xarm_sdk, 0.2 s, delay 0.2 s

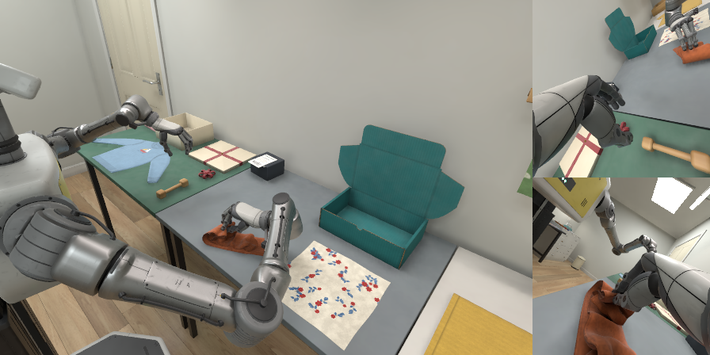R 519 -74 58, -28 60 -75, -33 67 66, 0, tips 17 40 135, 25 53 135, 8 56 137, -11 52 132. L 543 324 173, 14 -11 -98, -78 60 -18, 56, tips 13 -14 134, 24 -86 135, 7 -87 135, -11 -87 132. Base. Camera 132 -784 724, 53 68 -51, 79 -61 1
right.set_servo_cartesian([519.2, -74.4, 57.6, 138.6, 0.4, -154.3])
right.set_gripper_position(0)
right.move_thumb(16.7, 40.0, 135.1)
right.move_index(25.5, 52.8, 135.3)
right.move_middle(8.0, 55.6, 137.3)
right.move_ring(-11.3, 51.7, 131.5)
left.set_servo_cartesian([542.7, 323.7, 172.9, -169.9, 0.0, -127.4])
left.set_gripper_position(460)
left.move_thumb(12.7, -14.5, 133.7)
left.move_index(24.4, -86.4, 135.2)
left.move_middle(6.8, -87.2, 135.0)
left.move_ring(-10.9, -86.9, 131.6)
base.move(0.0, 0.0, 0.0)

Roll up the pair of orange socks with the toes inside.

right.set_servo_cartesian([523.3, -82.3, 47.0, 137.5, 0.1, -150.8])
right.move_thumb(21.2, 76.2, 118.5)
right.move_index(19.3, 33.0, 126.4)
right.move_middle(5.6, 42.1, 130.1)
left.set_servo_cartesian([542.9, 323.7, 172.8, -169.9, 0.0, -127.4])
left.set_gripper_position(459)
left.move_thumb(13.1, -14.5, 133.8)
left.move_index(24.6, -86.9, 135.0)
left.move_middle(6.3, -87.7, 134.7)
left.move_ring(-11.3, -87.8, 132.1)
base.move(0.0, -0.1, 0.0)
